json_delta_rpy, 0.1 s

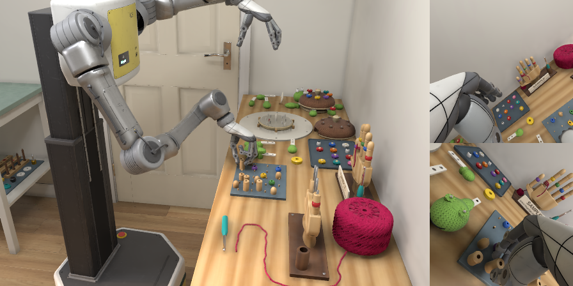R 533 -1 45, 1 -18 -98, 100 7 0, 14, tips 16 33 134, 26 63 136, 7 63 136, -11 44 71. L 556 86 440, 0 0 -100, -100 0 0, 104, tips 9 10 133, 25 -112 135, 6 -113 135, -11 -113 131. Base. Camera 720 -1289 731, -20 88 -43, 98 22 0

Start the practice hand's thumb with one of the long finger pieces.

{"right": {"position": {"x": -0.1, "y": 0.8, "z": 0.5}, "grip": 0.00, "thumb": {"thumb_x": 0.9, "thumb_y": 3.6, "thumb_z": -2.1}, "index": {"index_x": -0.3, "index_y": -1.4, "index_z": -0.2}, "middle": {"middle_x": -0.3, "middle_y": -1.3, "middle_z": -1.2}}}
